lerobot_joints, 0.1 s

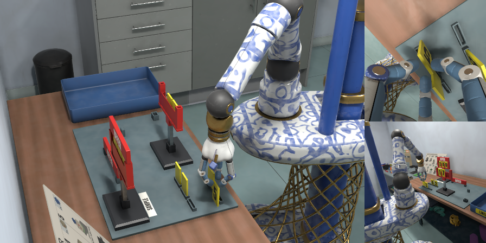R joints -74 31 -26 106 18 47 86, 325 362 890, 0 0 -100, 68 -73 0, 21, tips 0 -18 147, 16 9 147, -16 10 146. Torso joints 504. Base. Camera 522 1517 1833, -7 -84 -54, -100 9 0
{"j1.pos": -74.1, "j2.pos": 30.7, "j3.pos": -25.9, "j4.pos": 106.4, "j5.pos": 17.8, "j6.pos": 46.7, "j7.pos": 86.0, "grip.pos": 15, "thumb_x.pos": 0.0, "thumb_y.pos": -18.2, "thumb_z.pos": 146.5, "index_x.pos": 15.6, "index_y.pos": 8.9, "index_z.pos": 147.0, "middle_x.pos": -16.2, "middle_y.pos": 9.5, "middle_z.pos": 146.4, "t1.pos": 504.1, "forward.pos": 0.0, "left.pos": 0.0, "turn_left.pos": 0.0}

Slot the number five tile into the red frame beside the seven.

{"j1.pos": -73.6, "j2.pos": 32.1, "j3.pos": -25.2, "j4.pos": 106.8, "j5.pos": 18.6, "j6.pos": 45.0, "j7.pos": 85.7, "grip.pos": 8, "thumb_x.pos": 0.0, "thumb_y.pos": -13.2, "thumb_z.pos": 146.5, "index_x.pos": 10.5, "index_y.pos": 5.8, "index_z.pos": 146.5, "middle_x.pos": -12.9, "middle_y.pos": 7.9, "middle_z.pos": 146.4, "t1.pos": 504.2, "forward.pos": 0.0, "left.pos": 0.0, "turn_left.pos": 0.0}
